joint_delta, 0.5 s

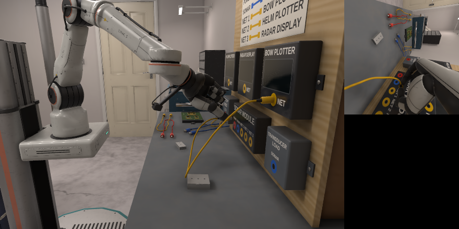R joints 40 24 98 -94 -72 19, 663 -259 987, 78 -15 -61, 10 99 -11, 2, tips 25 50 154, 26 82 157, 9 64 88, -14 62 78, -32 60 71. Torso joints 456. Base. Camera 448 -959 1175, 5 97 -23, 100 -5 -1

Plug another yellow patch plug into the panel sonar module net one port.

R495526491506508480498t500507497i501492495m500500501r499500500l501499501 B500500500
